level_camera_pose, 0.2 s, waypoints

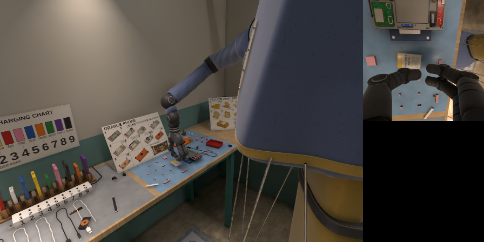R -52 613 1052, 6 100 -6, 65 -8 -76, 8, tips 0 -16 159, 15 15 161, -15 15 160. Base. Camera 676, -2 33 94, 100 5 0
R487653513506600494565492424008t500500500i500500500m500500500 B500500500

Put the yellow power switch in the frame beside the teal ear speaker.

R482653505508599491509490401008m500499500
